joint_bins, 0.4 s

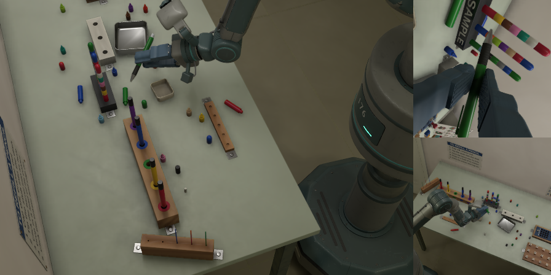R joints 25 58 108 -4 -55 73, 697 -299 120, 87 -34 -36, 43 17 89, 12. Torso joints 235. Base. Camera 755 701 1217, -13 -54 -83, -97 24 -1

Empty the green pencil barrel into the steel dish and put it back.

140 151 76 142 154 186 0 128 128 128 128
